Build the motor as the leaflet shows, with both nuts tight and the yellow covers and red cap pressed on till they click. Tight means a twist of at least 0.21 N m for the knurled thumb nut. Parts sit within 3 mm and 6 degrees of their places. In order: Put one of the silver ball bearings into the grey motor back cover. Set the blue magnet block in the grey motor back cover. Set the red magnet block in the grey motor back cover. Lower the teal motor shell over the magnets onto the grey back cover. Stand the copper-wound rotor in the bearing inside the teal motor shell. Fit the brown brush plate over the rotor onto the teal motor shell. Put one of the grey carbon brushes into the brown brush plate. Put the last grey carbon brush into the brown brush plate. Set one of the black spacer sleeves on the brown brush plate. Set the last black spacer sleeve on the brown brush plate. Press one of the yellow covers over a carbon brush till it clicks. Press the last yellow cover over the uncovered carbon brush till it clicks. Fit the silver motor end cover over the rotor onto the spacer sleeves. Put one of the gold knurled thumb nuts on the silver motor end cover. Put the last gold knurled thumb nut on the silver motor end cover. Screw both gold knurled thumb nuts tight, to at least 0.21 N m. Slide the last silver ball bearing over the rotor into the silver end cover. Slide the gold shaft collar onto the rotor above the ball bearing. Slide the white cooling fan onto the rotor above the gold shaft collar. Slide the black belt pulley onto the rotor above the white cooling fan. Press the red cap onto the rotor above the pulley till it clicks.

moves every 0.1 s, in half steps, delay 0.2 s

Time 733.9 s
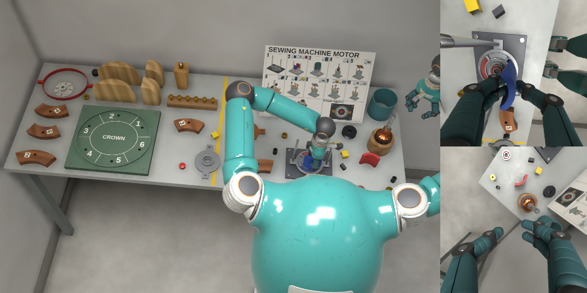C559 R663843492500600500436500577028t500475645i512520646m488521646e698797427 L579894473500600504493504400006t500510645i512487646m488487647e510812485

Rt500500501i500502501m500502501
L500498500
Ri500502500
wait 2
L496508500514500499500
L494518499526498498500
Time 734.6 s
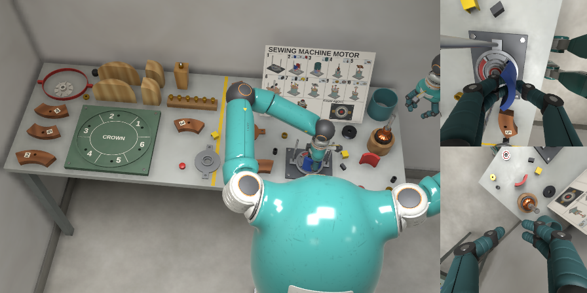C559 R663843492500600500436500577028t500476646i512522646m488522647e698797427 L579896473500600504493504400006t500510645i512487646m488487647e510813486

L495518492530498495500
L497512490526500496500
L499508492518500498500t500472483m500528485
L502506496508500499500
L500504496
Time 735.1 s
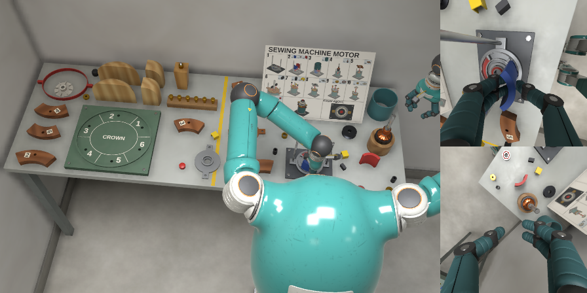C559 R663843492500600500436500577029t500476646i512522646m488522647e698797427 L578900472502596526494526404006t500510645i512487646m488487647e515814486

L497502494
hold
L500500498496500500500
L502498502486500501500
L503498506478500502500
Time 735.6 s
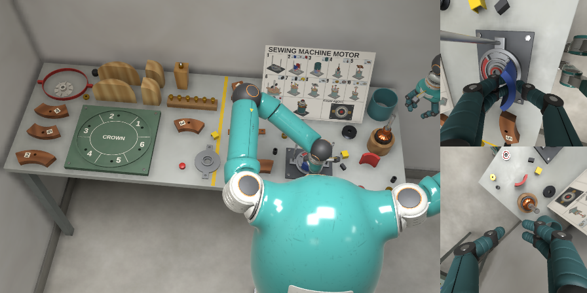C559 R663843492500600500436500577029t500476646i512522646m488522647e698797427 L578900471503596526494526404006t500510645i512487646m488487647e515814486

L501498510476500502500
L501500512478500502500
L501502510482500502500
L501504508488500501500
L501502506
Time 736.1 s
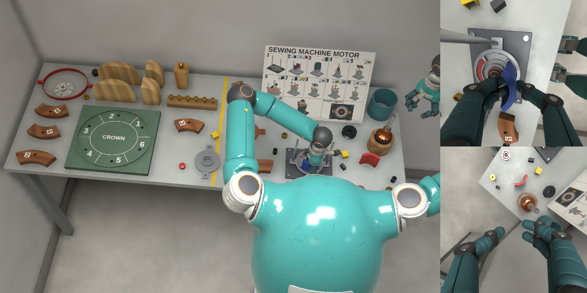C559 R663843492500600500436500577029t500476646i512522646m488522647e698797427 L578901473501600507494507400006t500510645i512487646m488487647e511816486

hold
hold
hold
R497510484500482500500 L500502500t500485493i500514494m500515494
R495520468500464500500 Lt500501500i500501500m500501500
R494526460500450500500 Lt500501500i500499500m500499500
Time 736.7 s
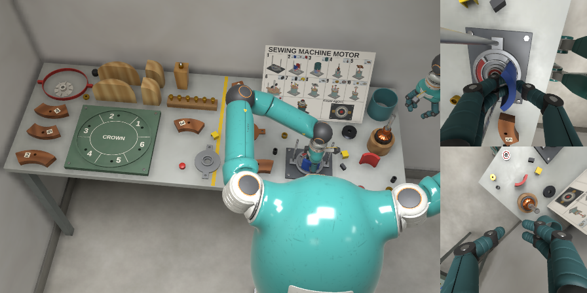C559 R663844491500600500432500574029t500476646i512522646m488522647e699798427 L578901474500600505494505400006t500510645i512487646m488487647e510816486

R490532461500442502500 Lt500502500i500497500m500497500
R488536461500440500500e511502471 L500492500t500503500i500496500m500496500
R487536465500440500500e506500475 L500478500t500508500i500493500m500494500
R483536469500440500500 L500456502m500494500
R481544472498440500500 L498442500i500497500m500497500
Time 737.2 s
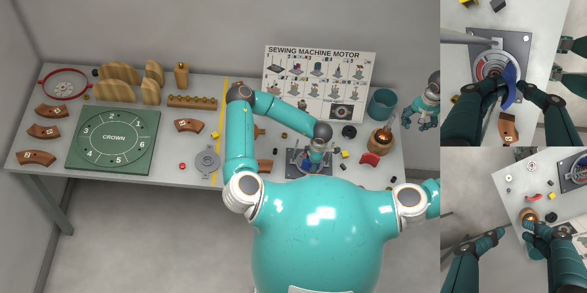C559 R661851481500600500406500535029t500476646i512522646m488522647e702799420 L578900474500600505494505400014t500514645i512483647m488483647e510816486

R480542476500440500500 L498414502500498500500e489440491
R476546480500440500500 L492400503500496502500i500501500m500501500
R475548486500440500500 L480398506500492502500
R471550495500440500500 L465404513498488500500
R470548501498442500500 L446414521498482500500
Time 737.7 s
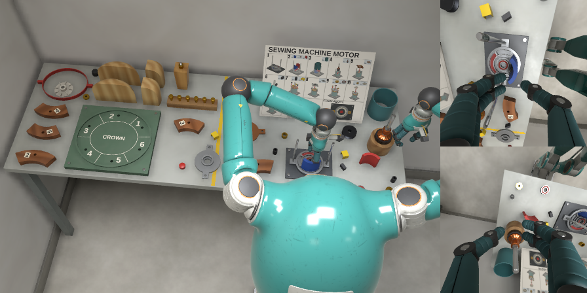C559 R655863474500600500402500478029t500476646i512522646m488522647e703801417 L577878474500600505496505400024t500520645i512480647m488479647e507803484

R468546507498440500500e491512533 L432422526498478500500
R471544511500440500500e489518535 L422434531498474500500
R471542517502440500500e487520537 L415442534498470500500
R472544519500440500500 L411450534498468500500
R470540523500440500500 L409456534498468500500e417482451
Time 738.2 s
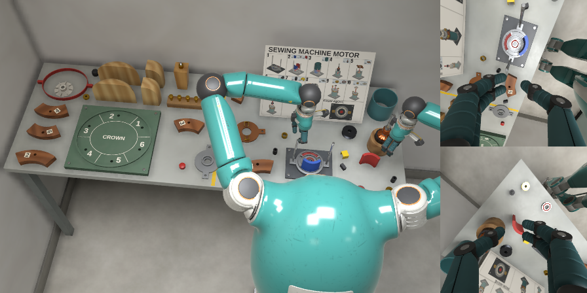C559 R647876476500600499429500429029t500476646i512522646m488522647e701806425 L560857481500600503516503401023t500520645i512480647m488480647e488792477

R470542527500440500500 L407462537498468500500
R473542531500442500500 L405466537498470500500
R476544528500448500500 L411470534498472500500
R482544524502458500500 L420474531498476500500
R491538513502478500500 L440482524498484502500
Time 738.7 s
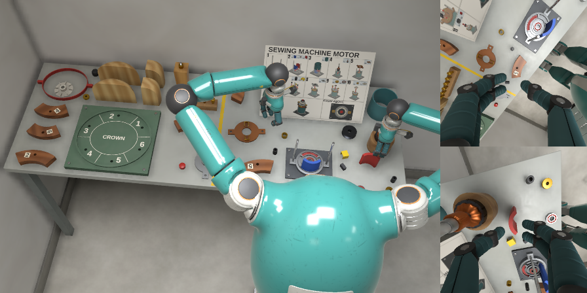C559 R639888483500600499477499403029t500476646i512522646m488522647e697813437 L534846490500600502544501410023t500520645i512480647m488480647e466789464

R496530504 L461490514500490502500
R500518500500500502500 L483496508
L494498503
R500500500500500500500
R500500500
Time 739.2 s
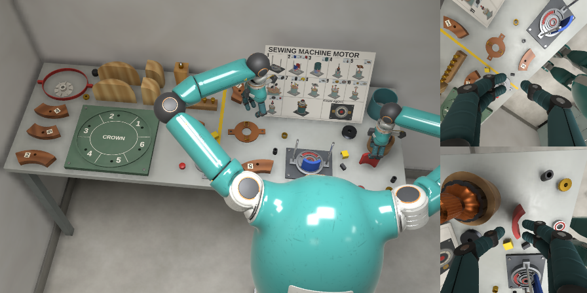C559 R637896485500600499492499400029t500476646i512522646m488522647e694819441 L522842495500600501554501416023t500520645i512480647m488480647e458790458

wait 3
Lt500501501i500499500
Lt500509503i500492502m500492502
Lt500522505i500475504m500475504
Lt500543502i500460502m500458502
Lt500542499i500459499m500456498
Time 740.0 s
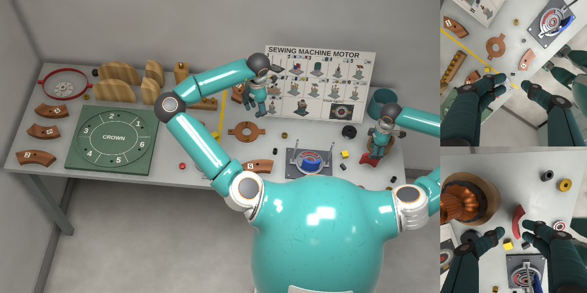C559 R637896485500600499492499400029t500476646i512522646m488522647e694819441 L522842494500600501554501416032t500525647i512476648m488476648e458790458

Lt500533495i500469496m500469495
Li500482496m500484496
hold
hold
R500514500
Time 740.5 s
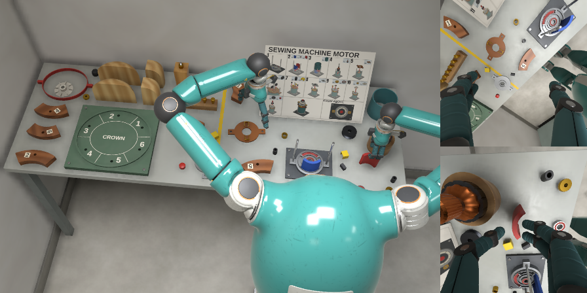C559 R637896485500600499492499400029t500476646i512522646m488522647e694819441 L522842494500600501554501416126t500573647i512429648m488429647e458790458

R500528498
R500536498
R500538500
R500536500
R500530500
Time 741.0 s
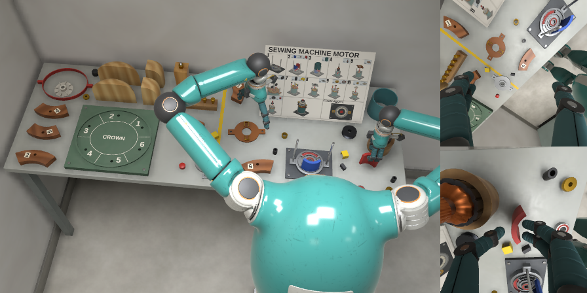C559 R637902485500600499492499400029t500476646i512522646m488522647e694822442 L522842494500600501554501416126t500576645i512426647m488426647e458790458

R500516500
hold
hold
Rt500505500i500496500m500496500
Rm500495500
Rt500505500i500496500m500495500
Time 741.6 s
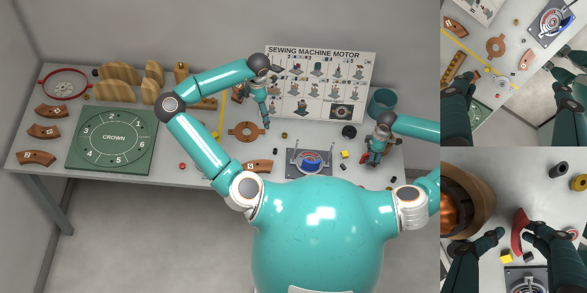C559 R637907485500600499492499400029t500476646i512522646m488522647e693825442 L522842494500600501554501416126t500576645i512426647m488426647e458790458

Rt500505500i500495500m500495500
Rt500505500i500495500m500495500
Rt500505500i500495500m500495500
Rt500505500i500495500m500495500
Rt500505500i500495500m500495500
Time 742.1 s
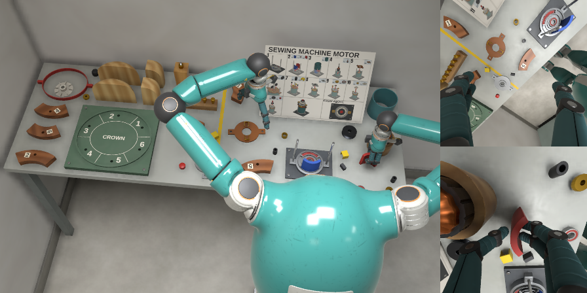C559 R637907485500600499492499400014t500485646i512516647m488514647e693825442 L522842494500600501554501416126t500576645i512426647m488426647e458790458

Rt500506497i500495498m500495498
Rt500518491i500486494m500486494
Rt500528482i500478488m500478488
Rt500531480i500476487m500476487
Ri500475488m500475487
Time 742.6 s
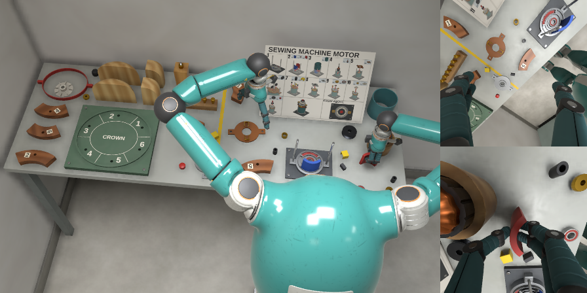C559 R637907485500600499492499400007t500489645i512513646m488511646e693825442 L522842494500600501554501416126t500576645i512426647m488426647e458790458

Rt500530482i500475488
hold
Rt500529482
hold
R500496500 Lt500495500i500504500m500504500
R500482500 Lt500488500i500512500m500512500
R500462502 Lt500488500
R491446515e495470507 Lt500490499i500510499m500510499
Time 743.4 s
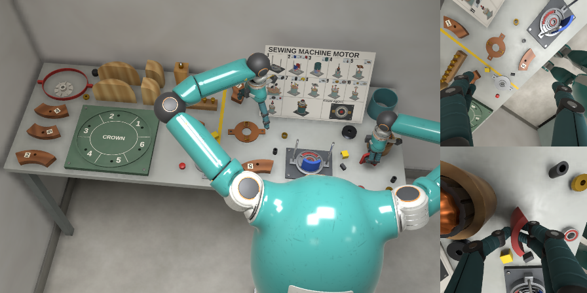C559 R637907485500600499492499400006t500489644i512513646m488511646e693825442 L522842494500600501554501416126t500574646i512427647m488427647e458790458

R477438530e482470522 Lt500493499i500510499m500510499
R454444548498498500500e462484544 Lt500494500i500511500m500511500
R437458562e445496559 Lt500494500i500512500m500512500
R421470561498496500500e432500566 Lt500494501i500512498m500512498
R410478550498496500500e426504565 Lt500493500i500512494m500512494
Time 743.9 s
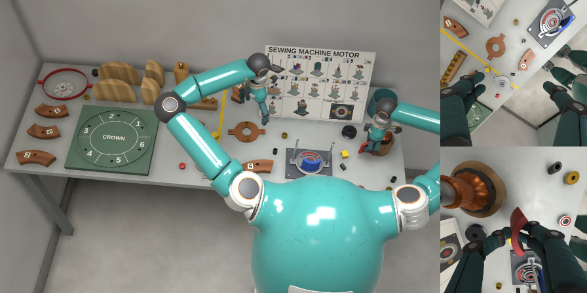C559 R632894491500600499492499400006t500489644i512513646m488511646e690819447 L522842494500600501554501416096t500558645i512445646m488446646e458790458

R401484535498496500500e421506559 Lt500492500i500513488m500513488
R397492517e420506551 Lt500491499i500512486m500512486
R398496499500496500500e426504543 Lt500491495i500511490m500511490
R400504481498496500500e429508537 Lt500491491i500510495m500510495
R403508467e436510528 Lt500490488i500508499m500508499
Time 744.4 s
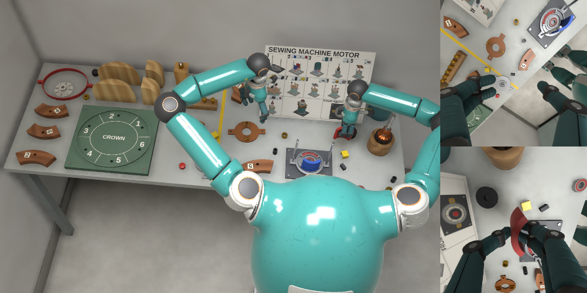C559 R605888503500600497496497400006t500489644i512513646m488511646e665820466 L522842494500600501554501416062t500546645i512468633m488468633e458790458

R412512456498498500500e444510521 Lt500488488
R432518454e457512514 Lt500490492
R457524464498498502500e473516508 Lt500492497
R478526482500498502500 Lt500494500
R493528495 Lt500505503i500501499m500501499
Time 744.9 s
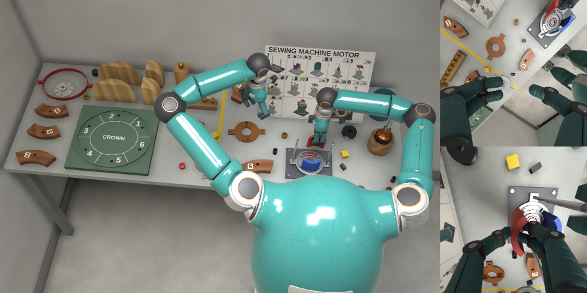C559 R583891494500600495498495400006t500489644i512513646m488511646e652823471 L522842494500600501554501416037t500531630i512477631m488477631e458790458

R500516500 Lt500497500i500500499m500500499
Lt500497499
Li500499500m500499500
hold
hold
